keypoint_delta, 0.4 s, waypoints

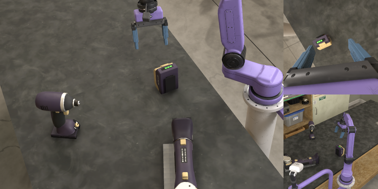R -49 1101 1277, 3 96 -28, -99 -2 -15, 94. Camera 2290, -5 73 68, 100 7 0

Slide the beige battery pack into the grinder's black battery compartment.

R515621559543457459559461404
